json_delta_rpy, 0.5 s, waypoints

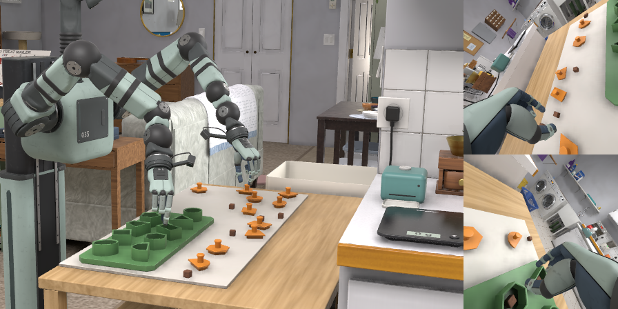R 576 -298 860, 0 -6 -100, 62 -78 5, 16, tips 13 19 104, 13 59 106, 5 36 61, -8 34 55. L 590 93 879, 0 0 -100, -92 38 0, 16, tips 12 -20 104, 12 -59 105, 5 -37 62, -9 -34 55. Base. Camera 1435 -1622 1305, -45 87 -18, 89 46 2

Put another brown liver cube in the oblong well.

{"right": {"position": {"x": 36.4, "y": 130.2, "z": -8.1}, "rotation": {"roll": 1.4, "pitch": 1.1, "yaw": 35.1}, "grip": 0.18, "thumb": {"thumb_x": -0.1, "thumb_y": 0.7, "thumb_z": 0.0}, "index": {"index_x": -0.1, "index_y": 0.0, "index_z": 0.0}, "middle": {"middle_x": 0.0, "middle_y": -0.6, "middle_z": 0.4}, "ring": {"ring_x": 0.0, "ring_y": -0.1, "ring_z": -0.4}}, "left": {"position": {"x": 0.0, "y": -0.6, "z": -0.1}, "thumb": {"thumb_x": 0.2, "thumb_y": 0.1, "thumb_z": -0.2}, "index": {"index_x": -0.1, "index_y": 0.3, "index_z": 0.0}, "middle": {"middle_x": -0.2, "middle_y": -0.3, "middle_z": -0.1}, "ring": {"ring_x": 0.0, "ring_y": 0.0, "ring_z": 0.1}}, "base": {"forward": 0.0, "left": -0.1, "turn_left": 0.0}}
